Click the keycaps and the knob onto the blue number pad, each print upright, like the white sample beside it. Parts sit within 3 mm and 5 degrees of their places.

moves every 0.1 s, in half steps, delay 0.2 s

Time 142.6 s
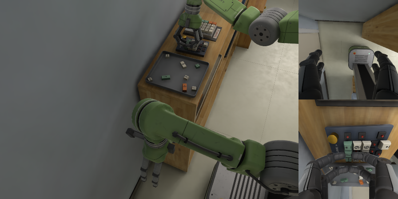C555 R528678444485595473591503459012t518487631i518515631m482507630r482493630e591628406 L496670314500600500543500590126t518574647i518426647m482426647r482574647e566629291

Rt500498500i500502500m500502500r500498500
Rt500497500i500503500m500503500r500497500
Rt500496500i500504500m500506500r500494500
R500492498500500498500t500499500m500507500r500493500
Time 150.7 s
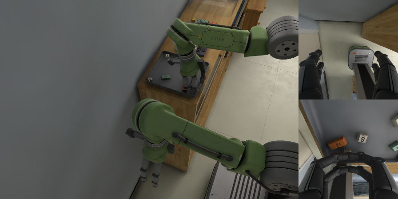C555 R535682391527595486543501590000t518494629i518505629m482505630r482494630e593620383 L496671314500600500543500590126t518574647i518426647m482426647r482574647e566629291

R502486500t500505497
R504488498
hold
hold
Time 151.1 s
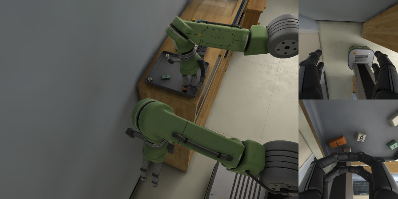C555 R535680391528595486543500590000t518494630i518505630m482505630r482494630e593619383 L496671314500600500543500590126t518574647i518426647m482426647r482574647e566629291

R502500500
hold
Rt500502499i500498499m500497499r500503499
R502500500500498500500t500500499i500500499m500499499r500501499
R504500500502490500500t500496500i500505500m500504500r500496500
R506498500502486500500t500491500i500510500m500509500r500491500
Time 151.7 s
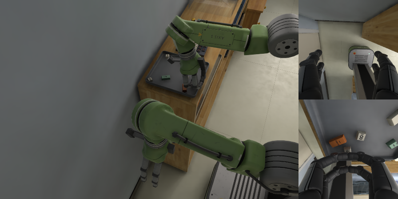C555 R535680391528595486543500590000t518493630i518505630m482506630r482494630e593618383 L496671314500600500543500590126t518574647i518426647m482426647r482574647e566629291

R506498500500488500500t500491500i500510500m500510500r500490500
R504500500500492500500r500493500
R502500498500494500500t500498500
Rm500501500
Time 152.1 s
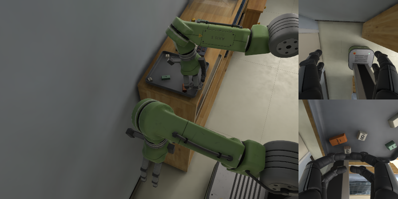C555 R535680391529595489536500593014t518484630i518514630m482514630r482485630e593617382 L496670314500600500543500590126t518574647i518426647m482426647r482574647e566629291

R502498500
hold
hold
hold
hold
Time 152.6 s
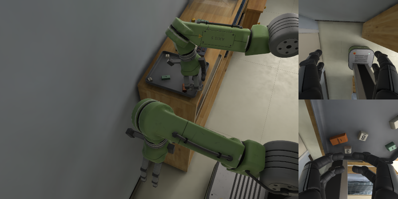C555 R536680391529595490534500594017t518483630i518517630m482516630r482483630e593617382 L496670314500600500543500590126t518574647i518426647m482426647r482574647e566629291

R502510500e498498500 Le498502500
R502520498
R502518498
R502510500
hold
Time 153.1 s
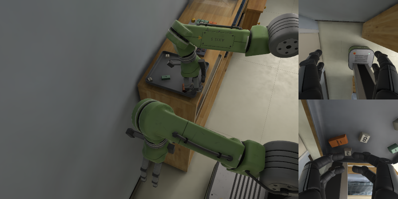C555 R536682391529595490534500594017t518483630i518517630m482516630r482483630e593617382 L496671314500600500543500590126t518574647i518426647m482426647r482574647e566629291

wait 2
Rt500505500i500496500m500495500r500505500
R502500500
Rt500505500i500496500m500495500r500505500
Rt500499500i500500501m500495500r500505500
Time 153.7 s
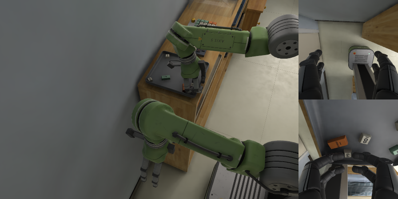C555 R536683391529595490534500594013t518486630i518515630m482514630r482485630e593618382 L496670314500600500543500590126t518574647i518426647m482426647r482574647e566629291

Rm500495500r500505500
Ri500500499m500495500r500505500
Rm500495500r500505500
Rt500502499i500497498m500499499r500501499
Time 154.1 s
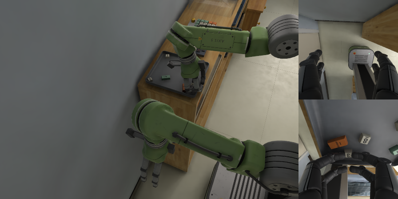C555 R536683391529595490534500594013t518486631i518515631m482509630r482491630e593618382 L496671314500600500543500590126t518574647i518426647m482426647r482574647e566629291

Rt500504499i500495498m500497498r500503498
hold
R502496500i500495498
R502494500
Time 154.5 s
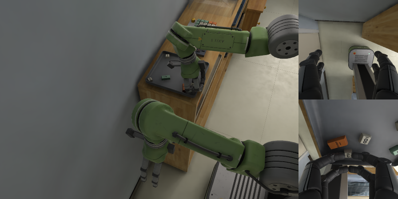C555 R536683391529595490534500594012t518487630i518515630m482506630r482493630e593618382 L496671314500600500543500590126t518574647i518426647m482426647r482574647e566629291

R502492500
hold
hold
hold
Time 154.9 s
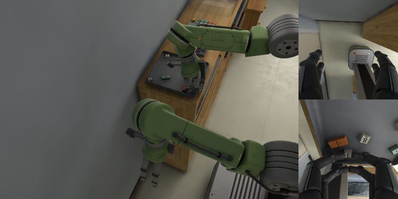C555 R536682391529595490534500594012t518487631i518515630m482506630r482493630e593618382 L496671314500600500543500590126t518574647i518426647m482426647r482574647e566629291

R502492498500510500500
R502482496500524500500
R500470494500542500500
R496464494498558500500
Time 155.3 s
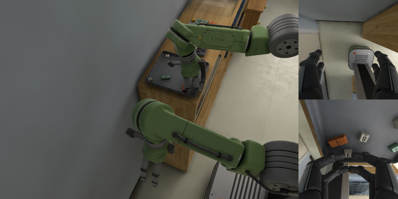C555 R536681391529595488538500592012t518487631i518515630m482506630r482493630e593618382 L496671314500600500543500590126t518574647i518426647m482426647r482574647e566629291

R496470492498566500500
R496482492498570500500
R494492492500570500500
R494496496500572500500e522528500
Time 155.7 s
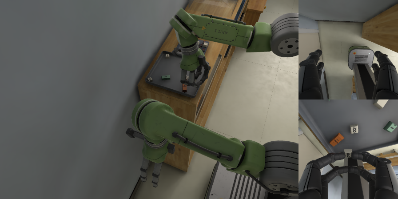C555 R534675389519595476577501564012t518487631i518515630m482506630r482493630e596620383 L496671314500600500543500590126t518574647i518426647m482426647r482574647e566629291

R494500496498572500500
R492500496498570500500
R492500498500570500500
R492500502500572500500
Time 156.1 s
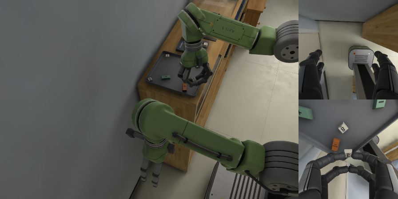C555 R532675388507595469597501523012t518487631i518515630m482506630r482493630e600625383 L496671314500600500543500590126t518574647i518426647m482426647r482574647e566630291

R494498514500572502500
R499498528500572502500
R507500550500572500500
R511500570500572500500
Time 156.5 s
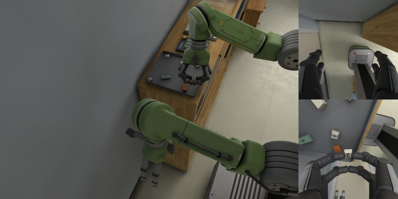C555 R530674390490595470596501472012t518487631i518515630m482506630r482493630e605633382 L496671314500600500543500590126t518574647i518426647m482426647r482574647e566630291

R516500582500572500500
R516500588500570500500
R518498590500570500500
R520498590502572500500
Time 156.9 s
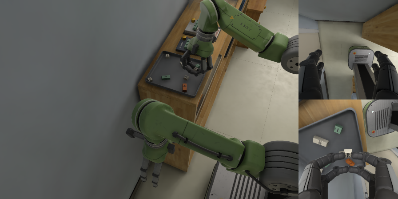C555 R532675405476595479569501427012t518487631i518515630m482506630r482493630e610637382 L496670314500600500543500590126t518574647i518426647m482426647r482574647e566630291

R520500590502572500500
R522500590502572500500
R524498590502572500500
R524498590502570500500
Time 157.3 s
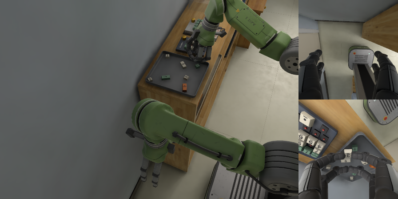C555 R535675425468595493524501403012t518487631i518515630m482506630r482493630e612639383 L496670314500600500543500590126t518574647i518426647m482426647r482574647e566630291

R522498584502566500500
R521498572502556500500
R517496550502542500500
R511496530502526500500
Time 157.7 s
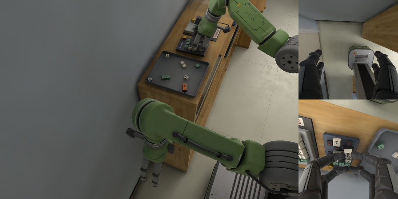C555 R539674444469595510475502403012t518487631i518515630m482506630r482493630e610641386 L496670314500600500543500590126t518574647i518426647m482426647r482574647e566630291

R506498514502512500500
R502498504500504500500
hold
hold
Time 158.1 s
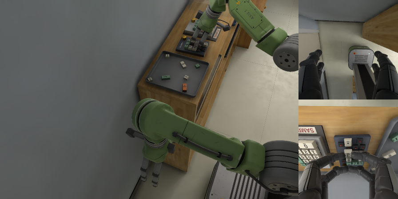C555 R541674450471594515459502409012t518487631i518515630m482506630r482493630e609641387 L496670314500600500543500590126t518574647i518426647m482426647r482574647e566630291

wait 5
R502508498
R500516498502500500500
R500518500
R502514500
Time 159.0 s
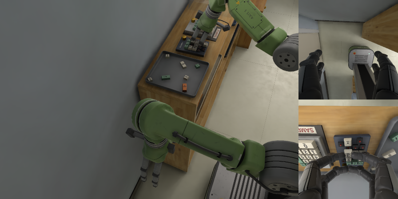C555 R541675450471595515459502409012t518487631i518515630m482506630r482493630e609641387 L496670314500600500543500590126t518574647i518426647m482426647r482574647e566630291

R502510500
R502506498
hold
hold
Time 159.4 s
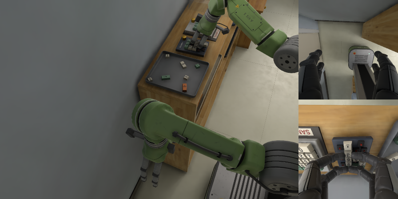C555 R541678450471594516459503409012t518487631i518515630m482506630r482493630e610642387 L496670314500600500543500590126t518574647i518426647m482426647r482574647e566630291

Rt500502498i500496499m500498499r500502499
Rt500501500i500499500m500499500r500501500
Rt500499500i500501500m500501500r500499500
Rt500498500i500502500
